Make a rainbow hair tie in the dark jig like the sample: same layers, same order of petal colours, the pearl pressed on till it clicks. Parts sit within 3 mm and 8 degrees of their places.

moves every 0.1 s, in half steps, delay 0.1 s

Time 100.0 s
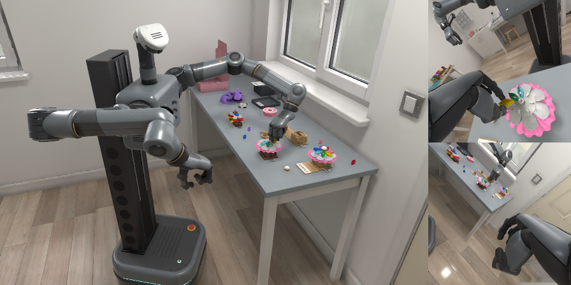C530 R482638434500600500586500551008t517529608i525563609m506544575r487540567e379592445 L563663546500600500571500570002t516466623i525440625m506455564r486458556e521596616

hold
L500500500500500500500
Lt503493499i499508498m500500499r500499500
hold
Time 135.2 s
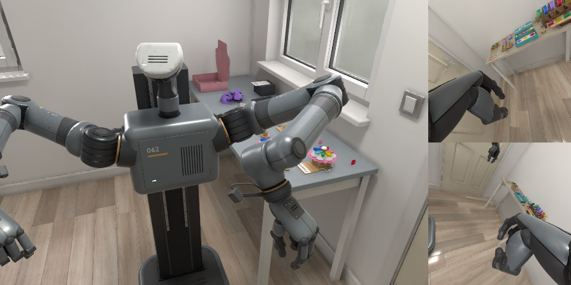C530 R388638368500600500587500451008t517529608i525563609m506544575r487540567e346593464 L540635368500600500427500568008t517471624i525436625m506456575r487460567e576575457

R502498502 B500499551
R502500500 B500499558
B500499564
B501499569
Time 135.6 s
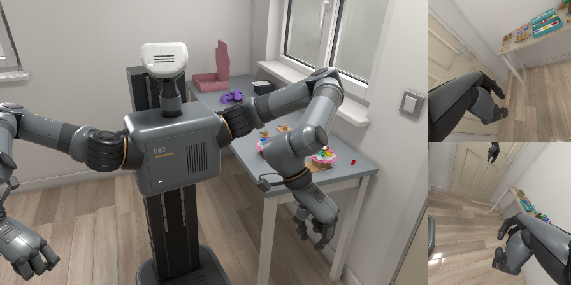C530 R408638358500600500594500466008t517529608i525563609m506544575r487540567e350592445 L558635384500600500417500555008t517471624i525436625m506456575r487460567e579575477

B501499573
L502500502 B500499577
R502500500 B500499581
B500499583
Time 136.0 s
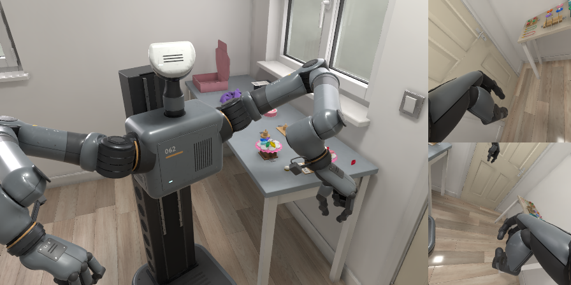C530 R433638351500600500599500485008t517529608i525563609m506544575r487540567e361592422 L575635406500600500407500538008t517471624i525436625m506456575r487460567e577575505

B501499584
B501499584
B501499584
B501499584
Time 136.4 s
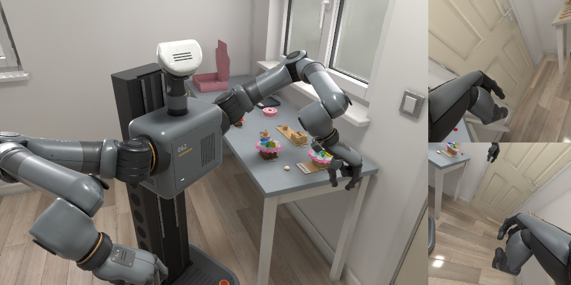C530 R466638349500600500599500510008t517529608i525563609m506544575r487540567e379592400 L590635437500600500401500514008t517471624i525436625m506456575r487460567e567575534

B501499581
B501499578
B500499574
B501499570
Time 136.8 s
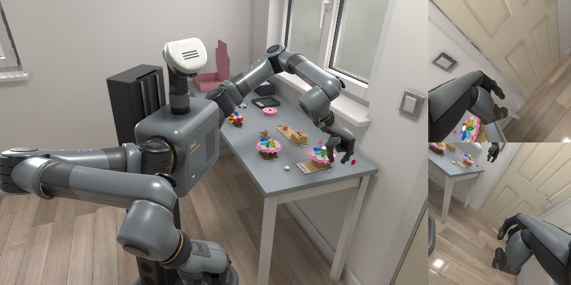C530 R498638355500600500594500534008t517529608i525563609m506544575r487540567e400592384 L597635470500600500401500490008t517471624i525436625m506456575r487460567e552575558

B501499564
R498498500 B501499558
L500500498 B501499552
B501499545
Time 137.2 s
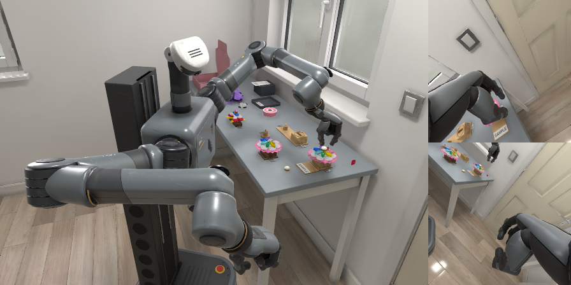C530 R521638365500600500586500551008t517529608i525563609m506544575r487540567e419592376 L597635497500600500404500471008t517471624i525436625m506456575r487460567e537575574

B501499538
B501499530
R498500500 L500500498 B501499521
B500499513
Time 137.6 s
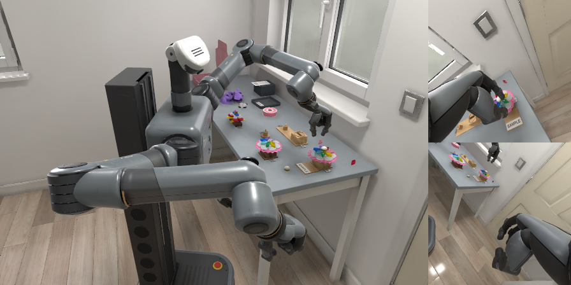C530 R533638372500600500580500560008t517529608i525563609m506544575r487540567e429592373 L594635511500600500408500461008t517471624i525436625m506456575r487460567e528575581

R498500498
hold
hold
L500500498
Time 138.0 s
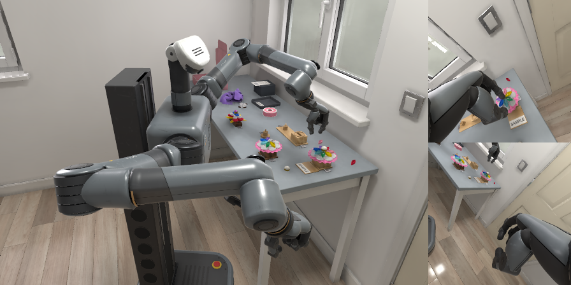C530 R534638373500600500579500561008t517529608i525563609m506544575r487540567e430592372 L594635513500600500408500460008t517471624i525436625m506456575r487460567e527575581

R500500500
hold
hold
L501502506500488500500t500504500i500497500 B500500500
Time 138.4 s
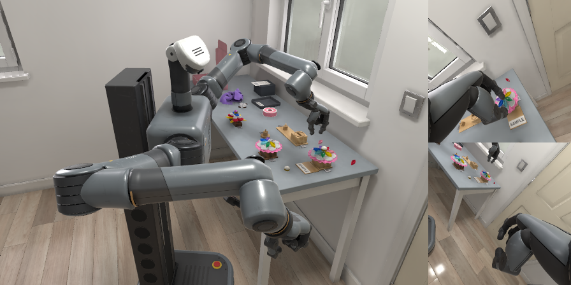C530 R534638373500600500579500561008t517529608i525563609m506544575r487540567e430593372 L594635513500600500408500460008t517471624i525436625m506456575r487460567e528575581

L504504513500474500500
L507508519500458500500
L510510524500444500500
L512510528500434500500
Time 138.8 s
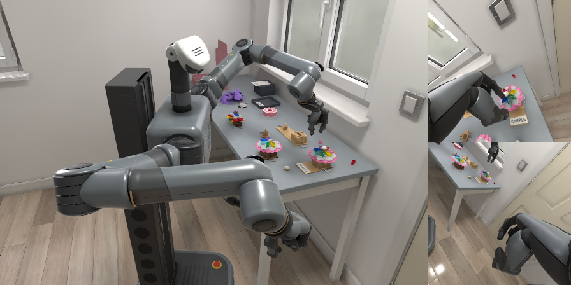C530 R534638373500600500579500561008t517529608i525563609m506544575r487540567e430593372 L595637517500600499424500435013t517475624i525433625m506456575r487460567e531575577

L513510532502428500500
L513512534502426500500
L513512534500428500500e528504466
L513512534500428500500e525504468
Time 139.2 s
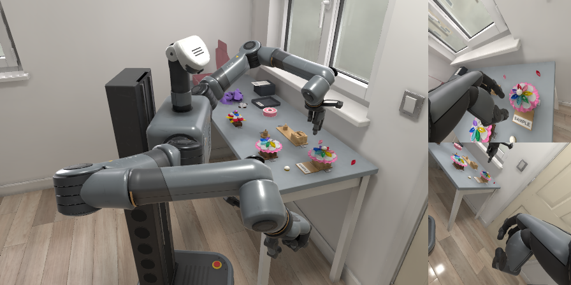C530 R534638373500600500579500561008t517529608i525563609m506544575r487540567e430593372 L598639524501600500468500405014t517475624i525433625m506456575r487460567e538576570

L511510532500426500500e522496463
L511512532500426502500e518492460
L513510532500428500500e516494462
L513510534500428500500e517504468
